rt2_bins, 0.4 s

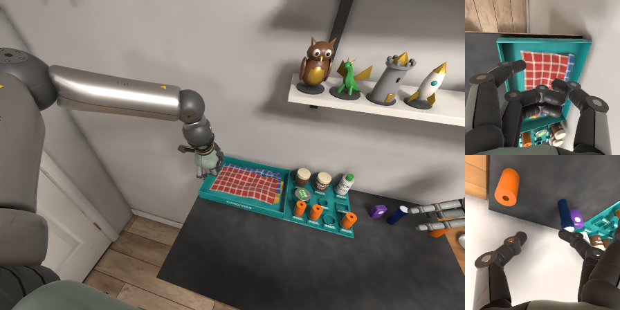R 622 -459 121, 40 27 -88, -56 83 0, 48, tips 0 -34 145, 23 103 129, 0 32 146, -23 103 129. L 578 240 116, 31 0 -95, 95 -1 31, 0, tips 0 22 137, 23 -32 146, 0 20 110, -23 20 110. Base. Camera 134 24 651, 69 22 -69, 31 -95 0

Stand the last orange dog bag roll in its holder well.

0 130 87 110 125 134 130 157 128 128 128 128 128 128 128 128 128 128 128 128 128 128 128 128 128 128 255 128 128 128 128 128 128 128 128 128 128 128 128 128 128 128
